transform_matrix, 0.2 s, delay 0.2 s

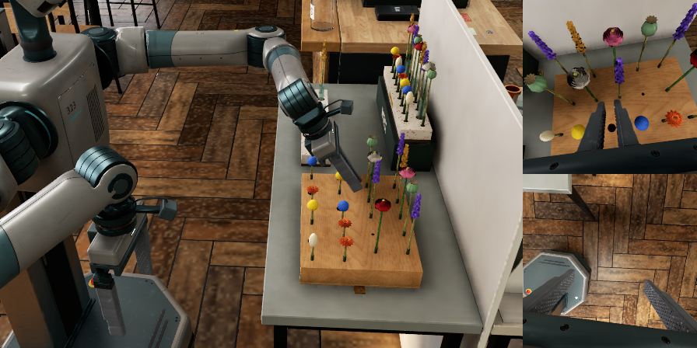R 378 -424 187, 0 0 -100, 0 -100 0, 128. L 749 40 131, 54 6 -84, 10 -100 0, 17. Base. Camera 715 -1048 926, -14 80 -58, 99 16 -1
right matrix: 1.000 -0.002 -0.001 0.378 -0.002 -1.000 0.001 -0.424 -0.001 0.000 -1.000 0.187; gripper: 0.128
left matrix: 0.837 0.096 0.539 0.749 0.078 -0.995 0.056 0.040 0.541 -0.005 -0.841 0.131; gripper: 0.017
base: 0.000 0.000 0.000

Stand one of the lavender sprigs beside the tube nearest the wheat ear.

right matrix: 1.000 -0.002 0.000 0.378 -0.002 -1.000 0.000 -0.423 0.000 0.000 -1.000 0.187
left matrix: 0.833 0.092 0.546 0.766 0.077 -0.996 0.050 0.017 0.548 0.000 -0.836 0.100
